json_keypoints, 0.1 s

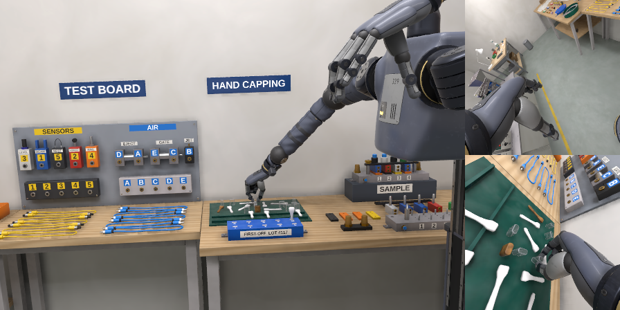R 402 -690 31, -5 -24 -97, 97 -23 1, 1, tips 15 35 123, 16 58 125, 6 44 72, -10 40 64, -21 39 57. L 292 365 485, 0 0 -100, -100 0 0, 96, tips 15 12 123, 21 -106 124, 4 -106 125, -13 -107 122, -28 -104 102. Base. Camera 519 995 505, -2 -99 -17, -100 2 -4
{"right": {"points": [407.9, -661.5, 147.6, 391.9, -687.5, 31.1, 412.0, -692.2, 31.2], "thumb": [15.4, 35.2, 123.4], "index": [16.1, 58.0, 124.9], "middle": [6.3, 43.6, 71.7], "ring": [-9.7, 40.1, 63.7], "little": [-20.9, 39.4, 57.1]}, "left": {"points": [291.7, 364.8, 605.2, 233.7, 364.9, 485.2, 349.7, 364.9, 485.2], "thumb": [15.0, 12.0, 123.1], "index": [21.1, -105.7, 124.2], "middle": [4.0, -106.2, 125.3], "ring": [-12.6, -106.9, 121.5], "little": [-28.2, -104.4, 102.2]}, "base": [0.0, 0.0, 0.000]}

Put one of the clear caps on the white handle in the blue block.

{"right": {"points": [404.6, -652.3, 160.7, 389.9, -680.5, 44.5, 409.6, -683.5, 44.5], "thumb": [16.2, 43.0, 121.8], "index": [17.1, 50.2, 123.0], "middle": [6.3, 43.6, 69.5], "ring": [-9.7, 40.1, 61.4], "little": [-20.3, 39.4, 55.9]}, "left": {"points": [291.4, 365.3, 605.1, 233.4, 365.3, 485.1, 349.4, 365.3, 485.2]}}
